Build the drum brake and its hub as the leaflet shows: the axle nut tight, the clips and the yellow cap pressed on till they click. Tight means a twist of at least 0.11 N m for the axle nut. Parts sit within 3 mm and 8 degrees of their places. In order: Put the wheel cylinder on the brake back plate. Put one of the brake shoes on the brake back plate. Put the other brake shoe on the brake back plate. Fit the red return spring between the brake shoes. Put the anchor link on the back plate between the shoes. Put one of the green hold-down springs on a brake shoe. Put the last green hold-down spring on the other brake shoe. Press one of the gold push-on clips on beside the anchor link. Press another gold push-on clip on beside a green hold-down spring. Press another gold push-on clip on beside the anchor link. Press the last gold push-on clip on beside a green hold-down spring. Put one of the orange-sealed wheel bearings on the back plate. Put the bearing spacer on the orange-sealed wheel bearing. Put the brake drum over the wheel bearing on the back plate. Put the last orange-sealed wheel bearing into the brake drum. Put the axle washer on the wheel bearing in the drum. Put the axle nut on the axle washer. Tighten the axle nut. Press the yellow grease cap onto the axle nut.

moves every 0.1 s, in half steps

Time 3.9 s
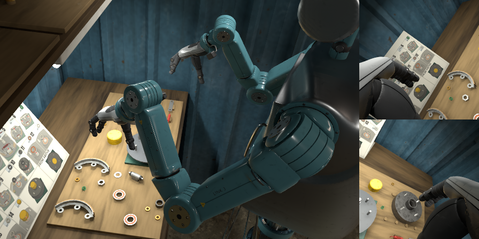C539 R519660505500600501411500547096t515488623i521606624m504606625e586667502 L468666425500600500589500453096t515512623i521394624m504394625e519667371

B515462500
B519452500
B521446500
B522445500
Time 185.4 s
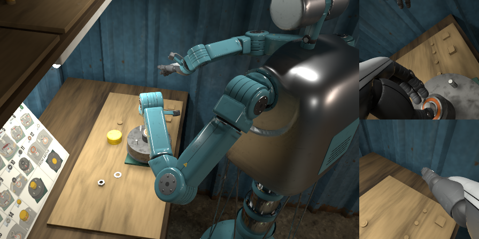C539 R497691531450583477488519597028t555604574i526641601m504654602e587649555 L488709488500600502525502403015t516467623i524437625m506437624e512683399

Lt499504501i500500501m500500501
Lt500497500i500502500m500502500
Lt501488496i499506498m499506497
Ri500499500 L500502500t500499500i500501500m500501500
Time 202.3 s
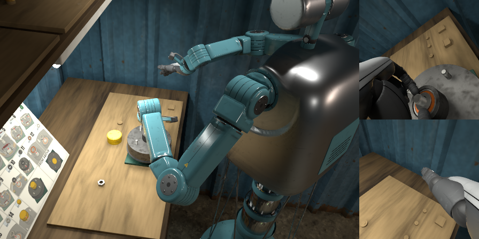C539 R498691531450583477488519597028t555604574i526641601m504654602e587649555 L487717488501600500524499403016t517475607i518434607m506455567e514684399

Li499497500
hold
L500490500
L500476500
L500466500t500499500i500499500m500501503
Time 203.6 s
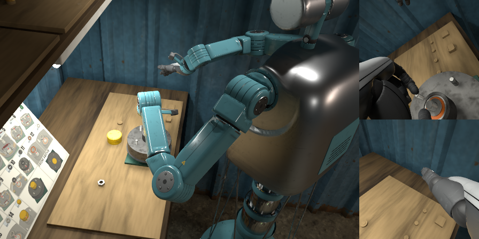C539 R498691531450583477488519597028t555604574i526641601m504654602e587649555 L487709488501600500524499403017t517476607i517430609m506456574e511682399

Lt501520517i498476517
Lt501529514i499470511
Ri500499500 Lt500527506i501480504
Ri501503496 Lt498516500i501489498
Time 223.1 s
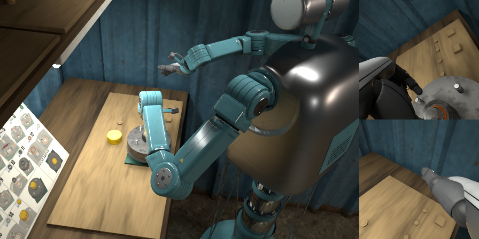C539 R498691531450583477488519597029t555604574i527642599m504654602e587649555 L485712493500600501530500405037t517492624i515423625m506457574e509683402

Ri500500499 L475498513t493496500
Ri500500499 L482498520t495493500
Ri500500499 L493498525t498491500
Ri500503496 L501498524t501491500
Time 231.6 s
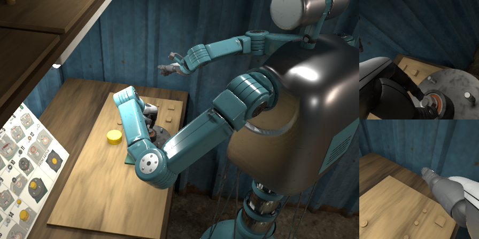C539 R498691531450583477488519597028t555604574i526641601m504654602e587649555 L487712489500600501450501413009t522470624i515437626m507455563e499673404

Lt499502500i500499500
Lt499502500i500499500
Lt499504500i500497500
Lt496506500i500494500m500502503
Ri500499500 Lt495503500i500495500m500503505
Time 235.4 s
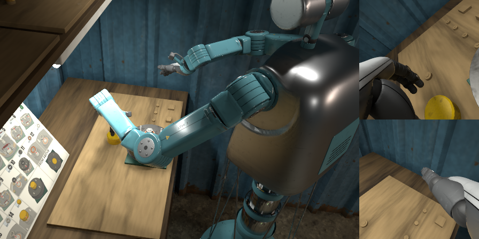C539 R498691531450583477488519597027t555604574i526639602m504654602e587649555 L451723503501600500507500400067t515493625i524412625m506412625e496676425

hold
L500500498500500502500
Ri501504495
L500502500
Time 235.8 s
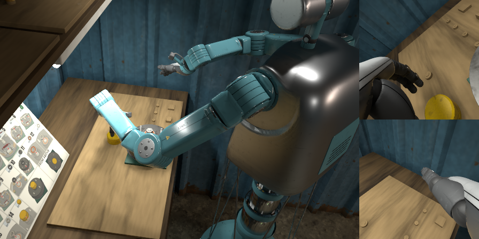C539 R498691531450583477488519597028t555604574i526640601m504654602e587649555 L451723503500600500507500400068t515495625i524411625m506411625e496676424

L500510500
Ri500499500 L500524500
Ri500503496 L500538498
L502550498
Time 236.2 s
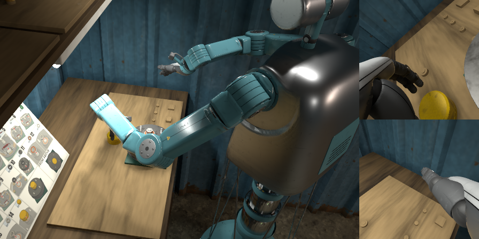C539 R498691531450583477488519597028t555604574i526640602m504654602e587649555 L451729503500600500507500400068t515495625i524411625m506411625e497678425

L502544500
L500528500
L498512500
Ri500499500 L500504500
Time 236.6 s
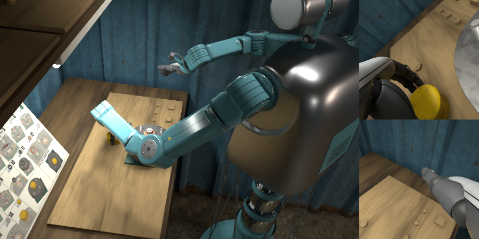C539 R498691531450583477488519597028t555604574i526641600m504654602e587649555 L451735503500600500507500400068t515495625i524411625m506411625e498679427

Ri500503496
hold
Lt500499500i500502500m500501500
Lt500496500i500506500m500505500
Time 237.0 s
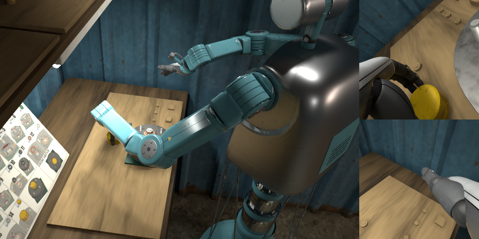C539 R498691531450583477488519597028t555604574i526641600m504654602e587649555 L451735503500600500507500400067t515494625i524412625m506412625e498679427

Ri500499500 Li500506500
Ri501503496 Lt500496500i500506500m500505500
Lt500496500i500505500m500505500
Lt500496500i500505500m500505500
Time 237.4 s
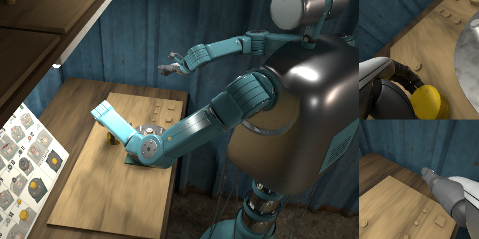C539 R498691531450583477488519597028t555604574i527641601m504654602e587649555 L451735503500600500507500400056t515490625i524419625m506419626e498679427

Ri500503496 Lt500501500i500500501m500505500
Ri500499500 Li500499500m500505500
Ri500503496 Lt500491500i500504500m500503499
Lt501477497i499511498m500508497
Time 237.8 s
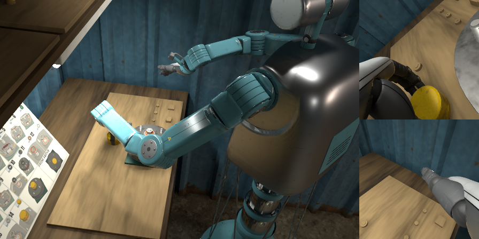C539 R498691531450583477488519597028t555604574i526640602m504654602e587649555 L451735503500600500507500400054t515489625i524420625m506421625e498679427

Lt502466493i499516498m500513496
Lm500514496
Ri500499500 Lt503467492i498518497m500516496
Ri500503497 Lt503468493
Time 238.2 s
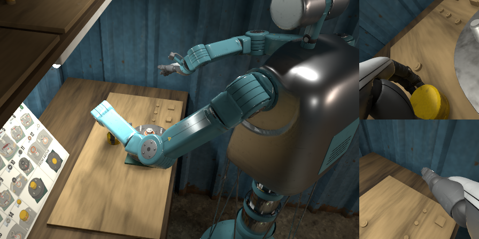C539 R498691531450583477488519597027t555604574i526639602m504654602e587649555 L451735503500600500507500400051t515487624i524420625m506421625e498679427

hold
hold
Ri500500499 L500484500
Ri500500499 L500462500
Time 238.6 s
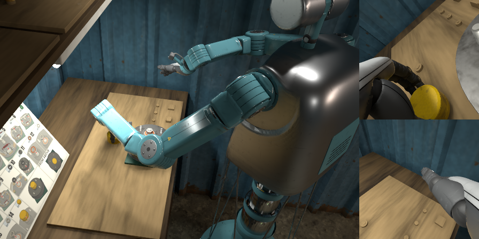C539 R498691531450583477488519597028t555604574i526641600m504654602e587649555 L451733503500600500507500400051t515487625i524421625m506422625e498679426

Ri501500500 L508430497
Ri501503496 L519400492
L542394483
Ri500500499 L567404472
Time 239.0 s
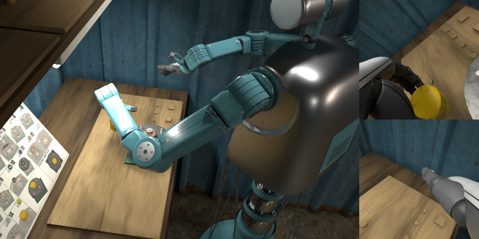C539 R498691531450583477488519597028t555604574i527641601m504654602e587649555 L458713500499600500507500400051t515487625i524421625m506422625e495675419

Ri500499500 L592426463
Ri500503496 L606444460
L608460460
L602468460500500498500e523488437
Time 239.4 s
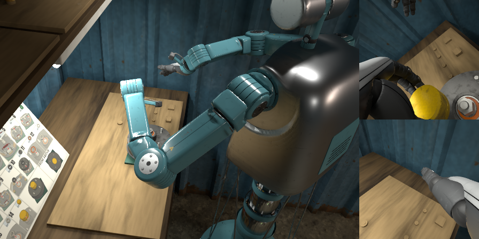C539 R498691531450583477488519597028t555604574i526640601m504654602e587649555 L479701492499600500507500400051t515487625i524421625m506422625e498671403

L577490469
L542516483
L517522494
hold
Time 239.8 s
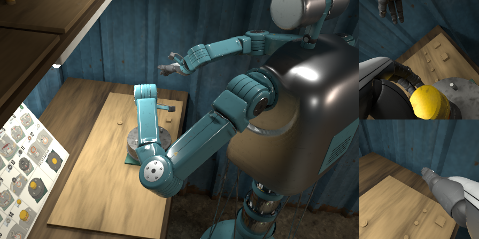C539 R498691531450583477488519597028t555604574i526640601m504654602e587649555 L488703488499600500507500400051t515487625i524421625m506422625e502671396

L502502500500500498500
hold
hold
L498506498
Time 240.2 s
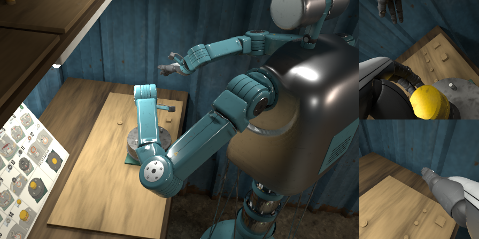C539 R498691531450583477488519597028t555604574i526640601m504654602e587649555 L488703488500600500507500400051t515487625i524421625m506422625e502671396

L498514498
L498522498502500498500
L500530498
L500528500t504468492
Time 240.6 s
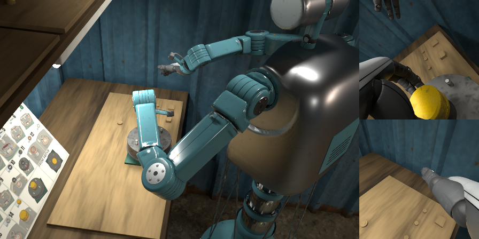C539 R498691531450583477488519597028t555604574i526640601m504654602e587649555 L487708488501600501507501400051t515487625i524421625m506422625e504673395

L500522500
L500518500
L500518500
L502516500
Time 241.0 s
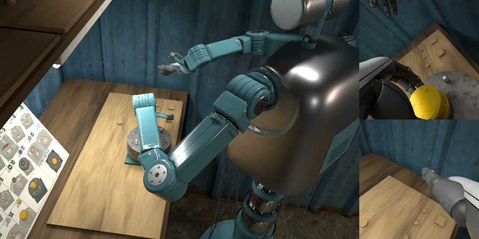C539 R498691531450583477488519597028t555604574i526640601m504654602e587649555 L487711488501600502507501400051t515487624i524421625m506422625e505674395

L502520500
L502520500
hold
hold
L502510498500500500500t501478497i499511499m500510498
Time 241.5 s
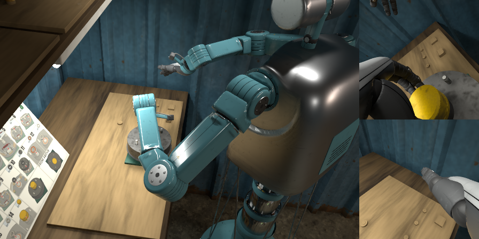C539 R498691531450583477488519597028t555604574i526640601m504654602e587649555 L487711488501600501508501400051t515488624i524421625m506422625e505674395

L500502498t500495500i500503500m500502500
L500502500t500501500i500499500m500499500
Lt500501500i500499500m500499500
Lt500501500i500498500m500498500
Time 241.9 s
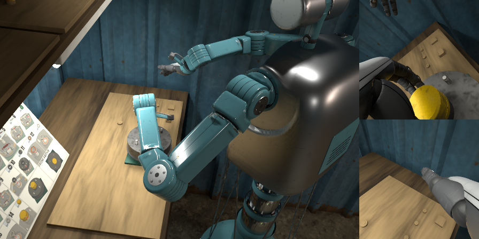C539 R498691531450583477488519597028t555604574i526640601m504654602e587649555 L487711488500600501508501400055t515490624i524420625m506421625e505674395

Lt500502500i500498500m500498500
Lt500506500i500493500m500493500
Lt500505500m500492500
Lt500502500i500496500m500495500
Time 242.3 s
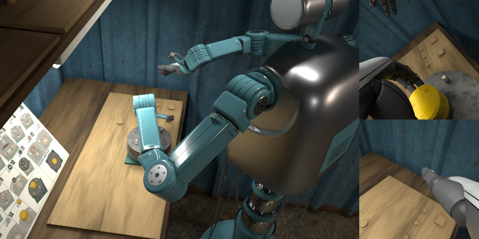C539 R498691531450583477488519597028t555604574i526640601m504654602e587649555 L487712488501600501508501400067t515495624i524413625m506413625e505674395

L500496500
L500482500
L500464498t500499500
L497444492500498500500
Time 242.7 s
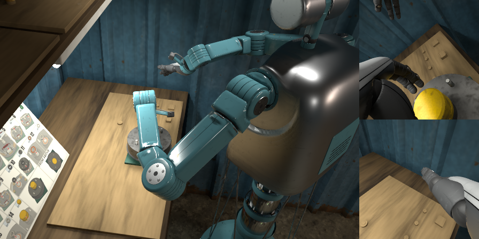C539 R498691531450583477488519597028t555604574i526641601m504654602e587649555 L487706488501600502508502400067t515494624i524413625m506413625e504672395

L494432481500492500500
L484444451500484500500e506468461
L473464425500476500500e532476440
L467482407498470498500e553494438
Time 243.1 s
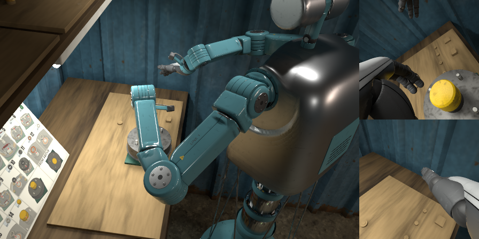C539 R498691531450583477488519597028t555604574i526641601m504654602e587649555 L483695476500600502521502402066t515494624i524413625m506413625e505666387

L465492403498468500500
L467496401498468500500
L467496405496468500500
Ri500499500 L474496426496476500500
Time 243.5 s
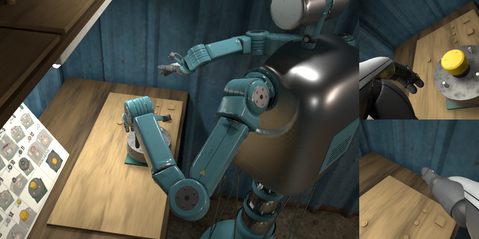C539 R498691531450583477488519597028t555604574i526641601m504654602e587649555 L476694456500600501543501410066t515494624i524413625m506413625e520669377

Ri500503496 L482498452498484500500
L491502477
L497502492
hold
hold
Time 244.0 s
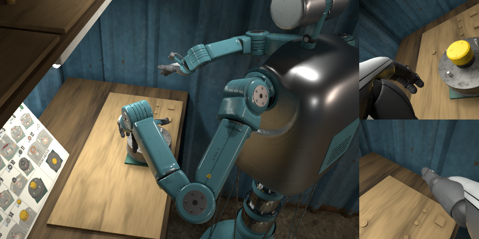C539 R498691531450583477488519597028t555604574i526641601m504654602e587649555 L474694452500600501547501412066t515494624i524413625m506413625e524670375

hold
Ri500499500
Ri501503496
hold
hold
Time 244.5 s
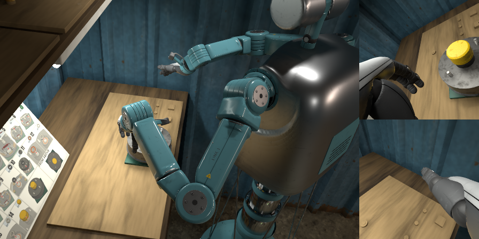C539 R498691531450583477488519597028t555604574i527641600m504654602e587649555 L474694452500600501547501412066t515494624i524413625m506413625e524670375

hold
Ri500503496
Ri500499500
Ri500503496
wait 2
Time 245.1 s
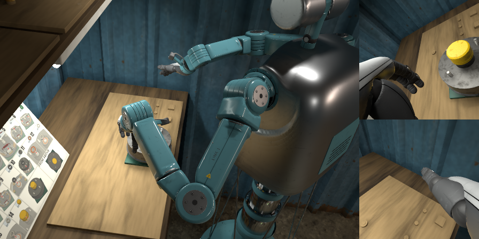C539 R498691531450583477488519597028t555604574i526640601m504654602e587649555 L474694452500600501547501412066t515494624i524413625m506413625e524670375

hold
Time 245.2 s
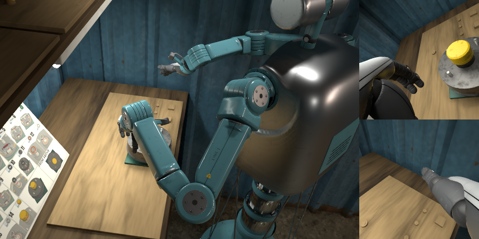C539 R498691531450583477488519597028t555604574i526641600m504654602e587649555 L474694452500600501547501412066t515494624i524413625m506413625e524670375

hold
Ri500499500
Ri500503496
hold
hold
hold
Ri500499500
Ri501502497
Ri501503496
hold
hold
hold
hold
Ri500503496
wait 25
Ri500499500
Ri500503496
hold
hold
hold
hold
Ri500499500
Ri501503496
hold
hold
hold
Ri500499500
Ri500503496
hold
hold
hold
hold
Ri500499500
Ri500503496
hold
hold
hold
Ri500499500
Ri501503496
hold
hold
Ri500503496
Ri500499500
Ri500503496
hold
hold
hold
Ri500499500
Ri500502497
hold
hold
Ri501504495
hold
hold
Ri500499500
Ri500503496
hold
hold
hold
hold
Ri500499500
Ri500503496
hold
hold
hold
Ri500499500
Ri501503496
hold
hold
Ri500503496
Ri500499500
Ri500503496
hold
hold
hold
Ri500499500
Ri500502497
hold
hold
Ri501504495
hold
hold
Ri500499500
Ri500503496
hold
hold
hold
hold
Ri500499500
Ri500503496
hold
hold
hold
Ri500499500
Ri501503496
hold
hold
Ri500503496
Ri500499500
Ri500503496
hold
hold
hold
Ri500499500
Ri500503497
hold
hold
Ri500500499
Ri500500499
Ri501500500
Ri501503496
hold
Ri500500499
Ri500499500
done
